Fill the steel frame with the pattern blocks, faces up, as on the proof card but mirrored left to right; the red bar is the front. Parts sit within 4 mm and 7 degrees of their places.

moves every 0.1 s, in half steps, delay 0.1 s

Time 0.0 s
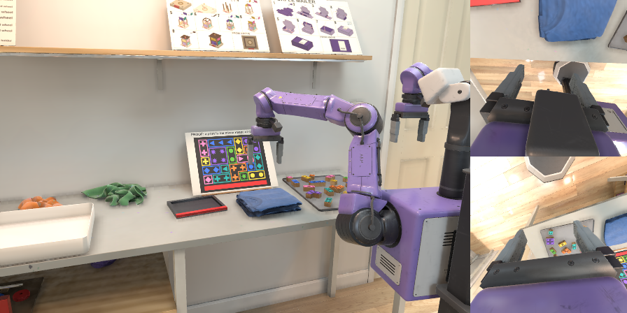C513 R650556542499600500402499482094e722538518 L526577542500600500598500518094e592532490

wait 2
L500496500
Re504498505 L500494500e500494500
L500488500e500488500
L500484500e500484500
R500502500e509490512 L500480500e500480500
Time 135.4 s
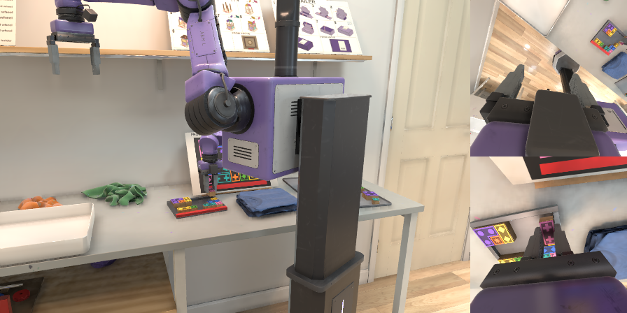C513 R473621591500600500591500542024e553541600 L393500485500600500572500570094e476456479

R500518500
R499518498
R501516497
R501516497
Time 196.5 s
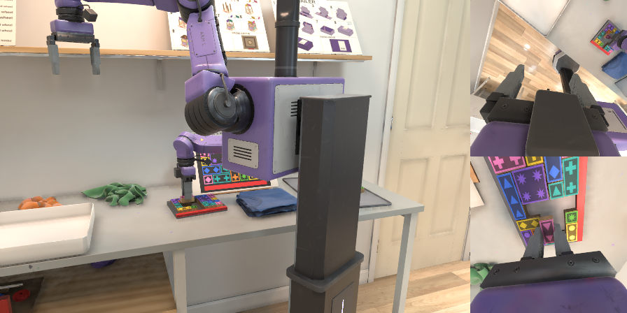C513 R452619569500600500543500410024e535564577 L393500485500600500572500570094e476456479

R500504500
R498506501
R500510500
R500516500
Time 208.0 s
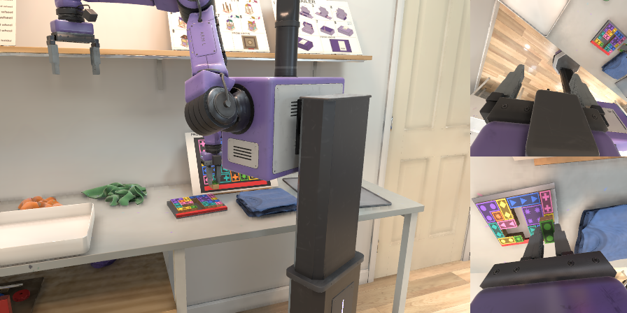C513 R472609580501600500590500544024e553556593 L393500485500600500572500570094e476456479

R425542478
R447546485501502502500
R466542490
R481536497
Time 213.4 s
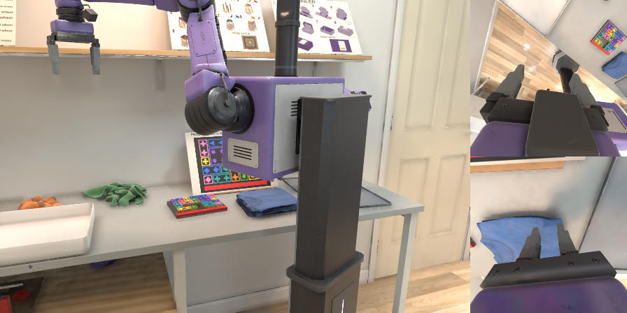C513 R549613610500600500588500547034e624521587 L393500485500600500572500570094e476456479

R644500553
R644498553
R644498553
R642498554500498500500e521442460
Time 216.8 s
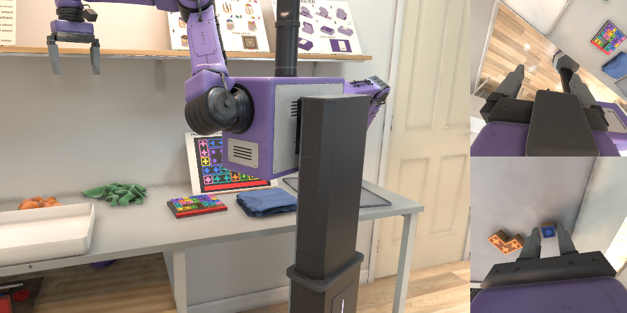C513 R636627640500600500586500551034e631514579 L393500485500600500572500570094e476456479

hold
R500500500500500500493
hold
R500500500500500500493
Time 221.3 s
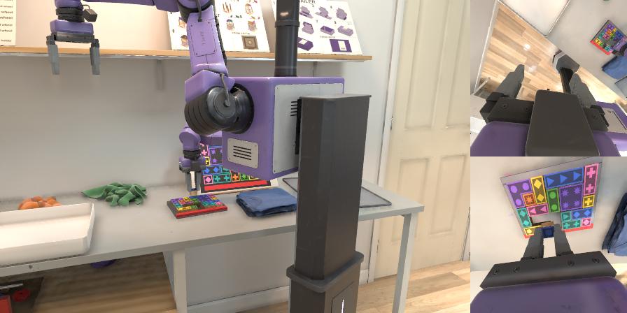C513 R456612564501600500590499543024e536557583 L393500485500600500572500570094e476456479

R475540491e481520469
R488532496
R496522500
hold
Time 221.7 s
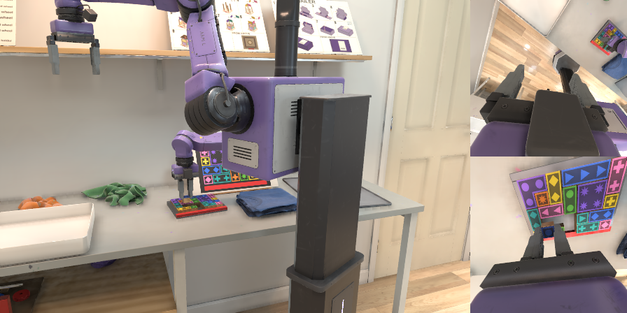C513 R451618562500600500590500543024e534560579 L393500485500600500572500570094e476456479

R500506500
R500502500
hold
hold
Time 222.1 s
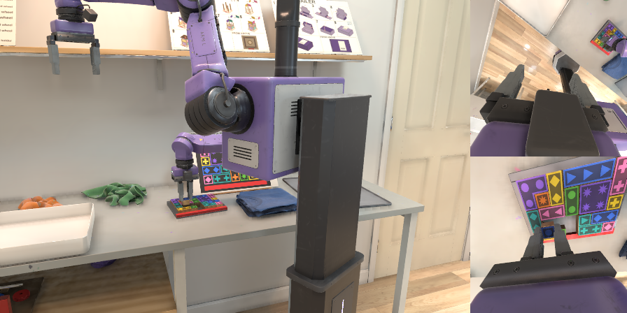C513 R451619562500600500590501543024e534560578 L393500485500600500572500570094e476456479

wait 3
R501502502
R501506502
R501512502
R500518500
R497518499
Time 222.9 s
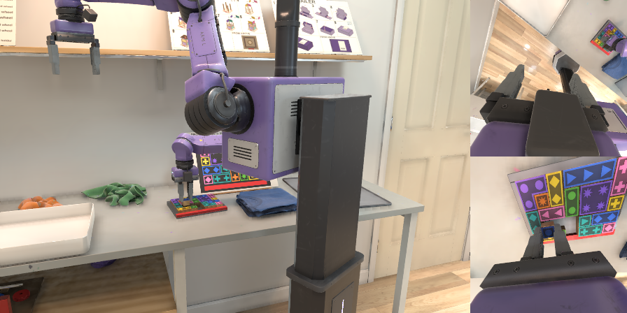C513 R451621563500600500590500543024e534561578 L393500485500600500572500570094e476456479

R497516497
R497516499
R499518498
R500516500
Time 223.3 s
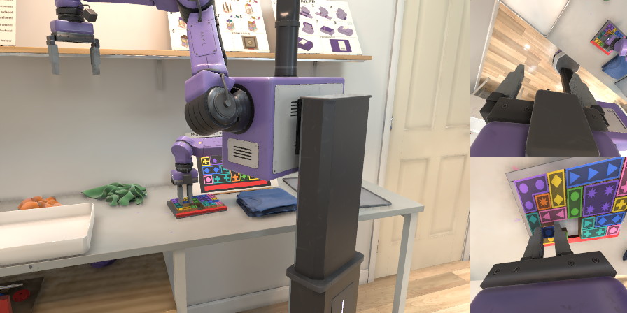C513 R451623562500600500590500543024e534562577 L393500485500600500572500570094e476456479

R500512500
R500506500
hold
hold
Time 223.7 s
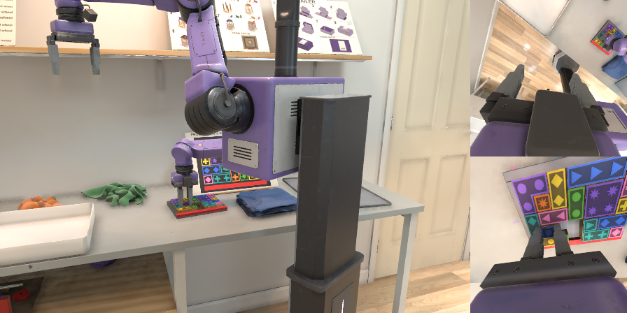C513 R451625562500600500590500543024e534562576 L393500485500600500572500570094e476456479

hold
R500500500500500500536
hold
hold
hold
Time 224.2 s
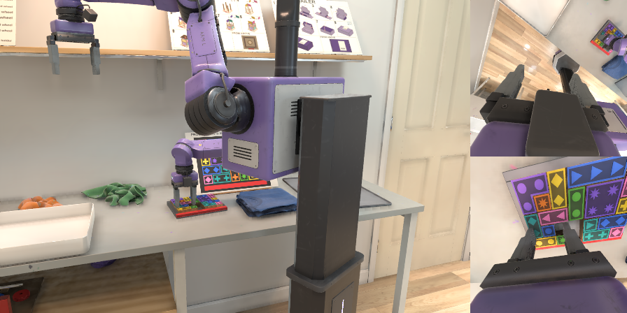C513 R451625562500600500590500543060e534562576 L393500485500600500572500570094e476456479

R500494500
R500482500
R510468504502504499500
R529456512502508499500
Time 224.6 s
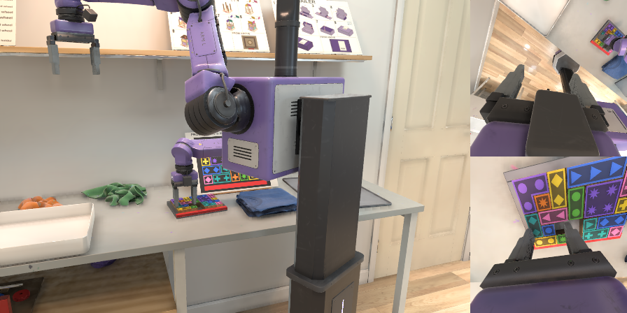C513 R451623562500600500591500542060e534562577 L393500485500600500572500570094e476456479

R558450522500514500500
R587450534500518500500
R613456546499524498500
R630468552499526498500e621504562
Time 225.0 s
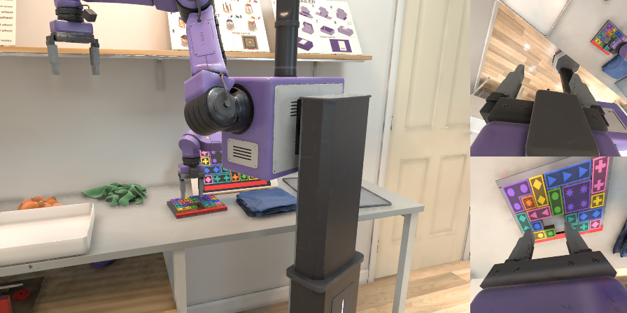C513 R462615567499600500594501535060e544560586 L393500485500600500572500570094e476456479

R640480554499528498500
R642488555499528498500
R642494555499528498500
R642498555499528498500
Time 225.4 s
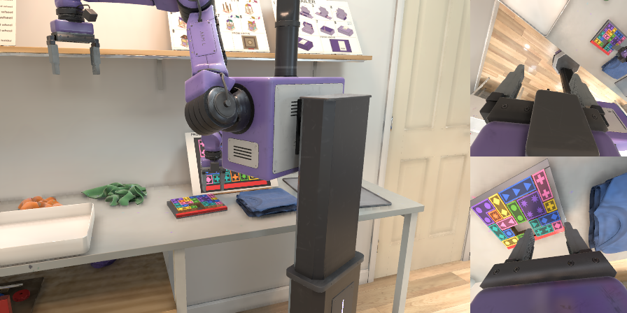C513 R483613575499600500598501520060e565561593 L393500485500600500572500570094e476456479

R642500555499528498500
R643502557499528498500e649474506
R645500556499528498500e649464497
R645500556499528498500e646442494
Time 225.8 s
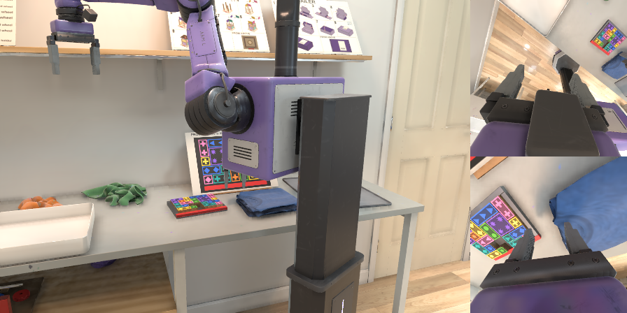C513 R505613583499600500600501505060e589557595 L393500485500600500572500570094e476456479

R643500557501528497500e639410497
R642500555501528497500e631384495
R642500555499528498500e620370487
R642500554499528498500e609366476
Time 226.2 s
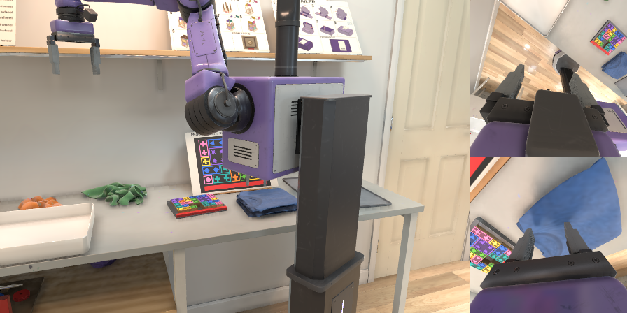C513 R527613592500600500600500490060e610542593 L393500485500600500572500570094e476456479

R642498555499528498500
R642498555499528498500
R641498556500528500500
R641500556500528500500
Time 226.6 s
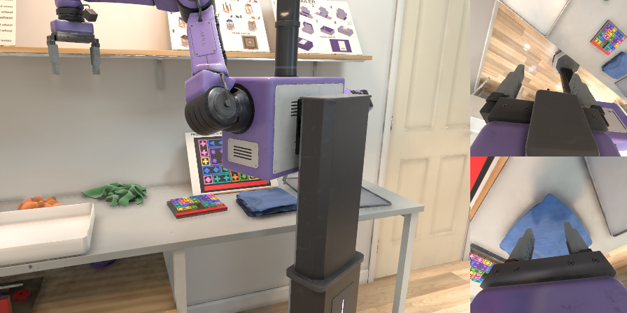C513 R549613600500600500597500475060e624521587 L393500485500600500572500570094e476456479

R641500556500528500500
R641498556500530500500e531404447
R641498558500530500500e523416450
R641498556500528500500
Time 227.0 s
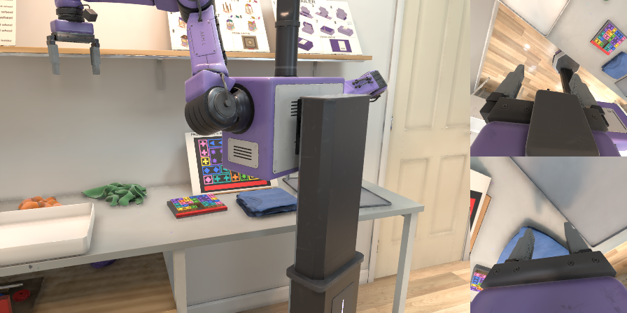C513 R571613608500600500592500461060e630505579 L393500485500600500572500570094e476456479

R641498558500528500500
R641498556500528500500
R638502555500528500500e512474470
R633506553500528500500e509486479
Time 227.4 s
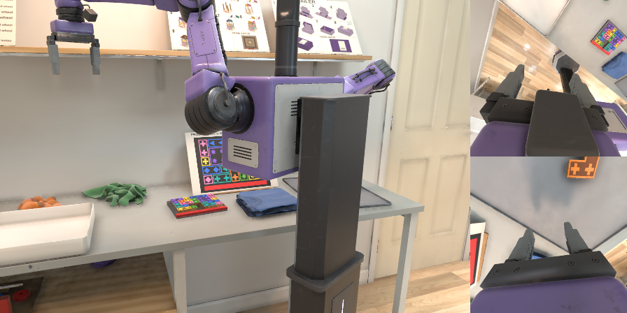C513 R593613617499600500585500447060e632498572 L393500485500600500572500570094e476456479

R620514547501526497500e506498489
R605522542501524497500e506510498
R584530533501518497500e502518506
R563534524500514500500
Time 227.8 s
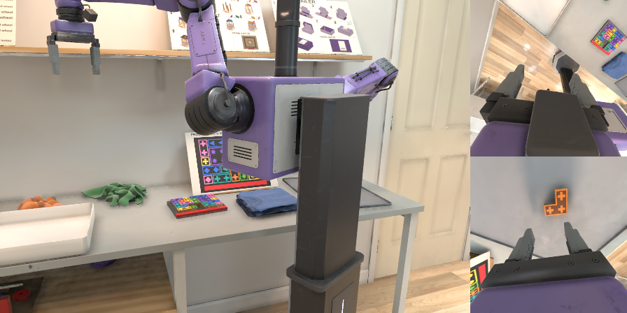C513 R610616623500600500577500436060e633499571 L393500485500600500572500570094e476456479

R543534515500510500500
R526530511
R515524505
R507516502
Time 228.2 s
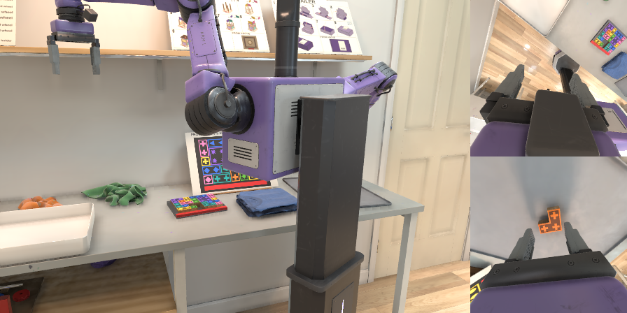C513 R616621625500600500574500433060e633502573 L393500485500600500572500570094e476456479

hold
hold
hold
hold
R499514498
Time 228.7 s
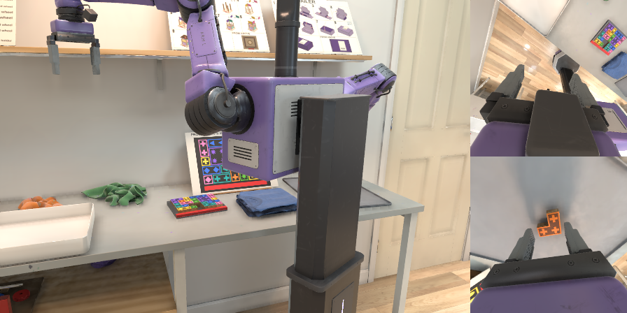C513 R617622625500600500574500433060e633503573 L393500485500600500572500570094e476456479

R499528496
R499532496
R499528498
hold
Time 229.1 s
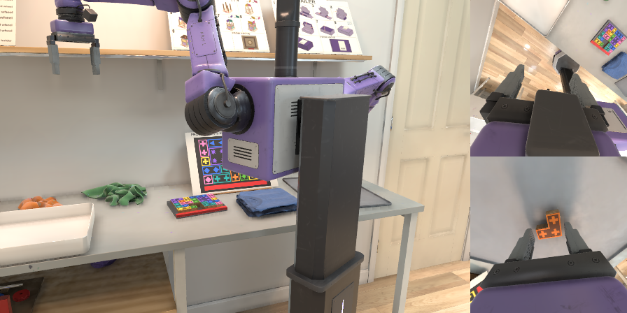C513 R616626625500600500574500433060e633506575 L393500485500600500572500570094e476456479

hold
hold
hold
R500500500500500500493
hold
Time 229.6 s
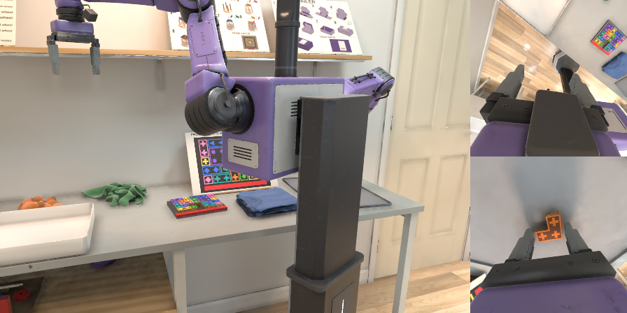C513 R616627625500600500574500433060e633506575 L393500485500600500572500570094e476456479

hold
R500500500500500500493
hold
hold
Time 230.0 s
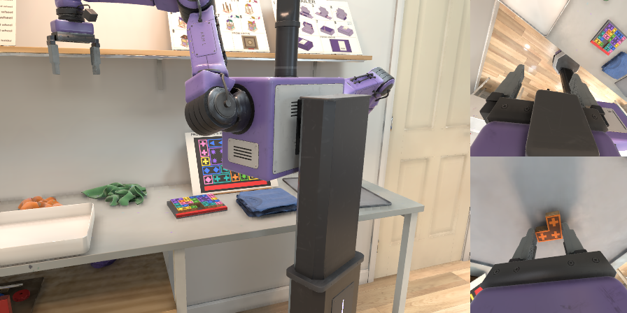C513 R616627625500600500574500433051e633506575 L393500485500600500572500570094e476456479

R500496500
R500482500500500500493
R497464499500498500504
R487442494500492500500e506460476
R471426488500484500500e505450470
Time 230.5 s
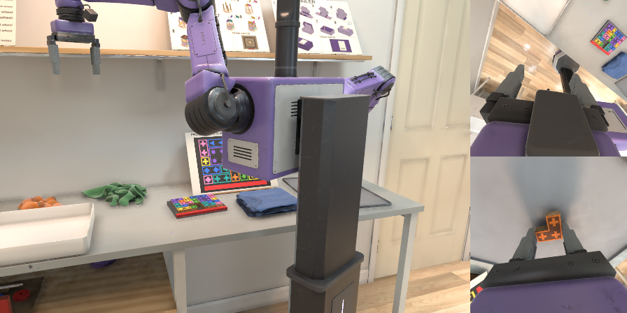C513 R616623625500600500575500434051e633504573 L393500486500600500572500570094e476456479

R442422473500468500500e502446471
R414426463500452500500e499452475
R389442454498440501500e495464487
R374458447498432501500e490480502
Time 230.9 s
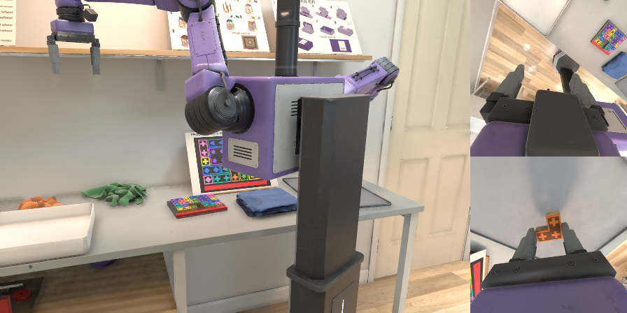C513 R605611620500600500587500451051e633496569 L393500485500600500572500570094e476456479

R363474442498430501500e487498516
R359486442500428500500e487510527
R358494440500430500500e483528539
R358498440500430500500e482544548
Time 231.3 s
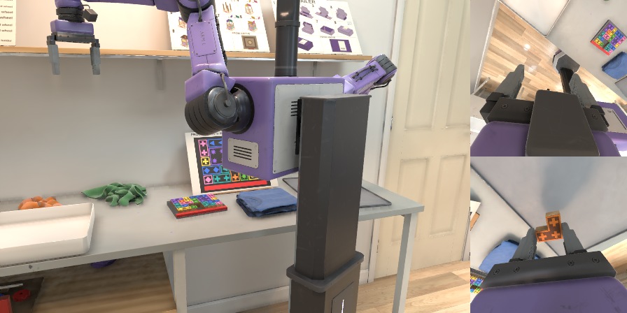C513 R584608612500600500599500487051e631496573 L393500485500600500572500570094e476456479

R358500440500430500500e480560553
R358500440501430502500e477578556
R356500441499428503500
R356498441499428503500
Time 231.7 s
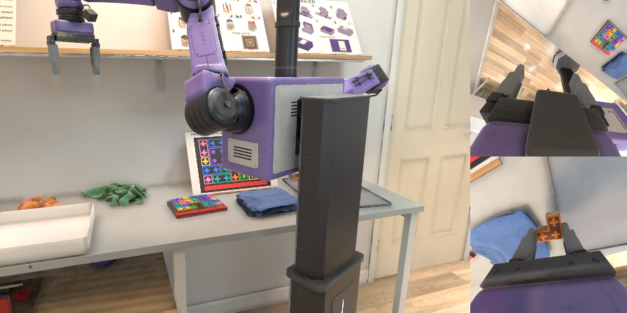C513 R561608603500600500597500525051e628507581 L393500485500600500572500570094e476456479

R358500440499430503500
R358498440501430502500
R356498441501430502500e413644552
R356498441500430500500
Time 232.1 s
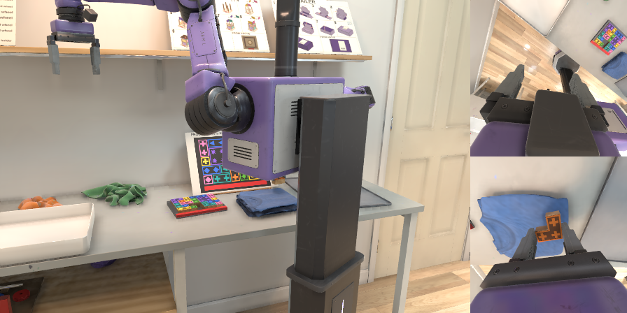C513 R539608594500600499580501559051e620529590 L393500485500600500572500570094e476456479

R356498441500428500500
R356500441502428499500
R355500439503428501500
R357498438501430502500e351564520
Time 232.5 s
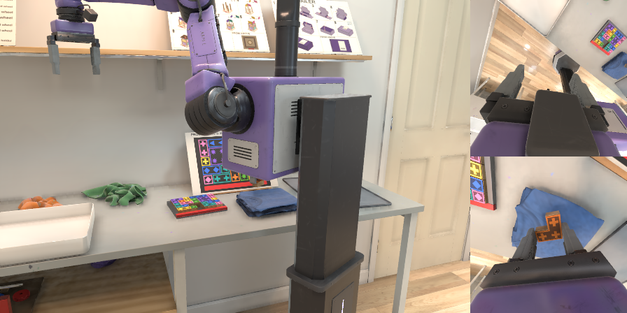C513 R517608586500600500552500585051e599546597 L393500486500600500572500570094e476456479

R357498438501430502500
R358498440501430502500
R358498440501428502500
R358500440501428502500
